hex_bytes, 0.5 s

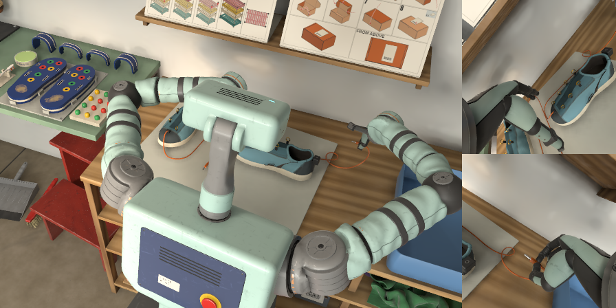R 445 946 1030, -21 97 10, 45 0 89, 0, tips 15 32 90, 16 46 92, 5 37 53. L 89 912 1086, 0 100 -1, -44 -1 -90, 81, tips 13 10 103, 18 -89 104, 3 -90 105. Base. Camera 1123, 4 70 72, 100 -5 0

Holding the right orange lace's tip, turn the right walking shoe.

7FC8007FF800800800FFF800800800800800800800800800B3D5C0ACC8017F0819000800800800800800800800800800800800800
